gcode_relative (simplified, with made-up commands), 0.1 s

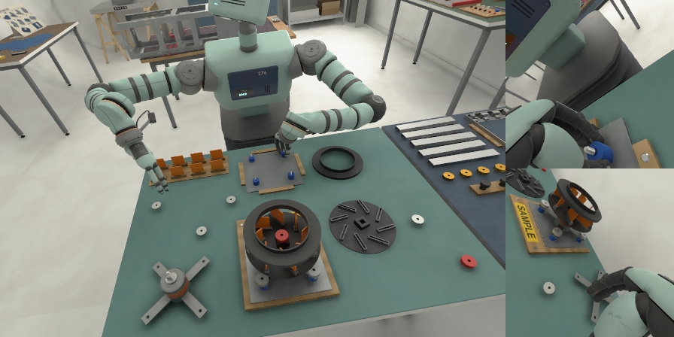R 556 -327 168, 0 0 -100, 89 45 0, 76, tips 13 -5 105, 20 84 105, 5 83 105. L 352 62 20, 0 0 -100, 94 34 0, 15, tips 13 -23 104, 21 -50 105, 5 -50 105. Base. Camera 1098 -89 644, -74 3 -67, 13 99 -10

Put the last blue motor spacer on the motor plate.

T1 G91 G1 X24.6 Y2.3 Z-3.1 A0.1 B-0.1 C-2.8 S75.7
T2 G91 G1 X0.2 Y0.0 Z0.4 A0.0 B0.0 C0.0 S16.2
T2 M100 (thumb) -0.1 1.0 0.1
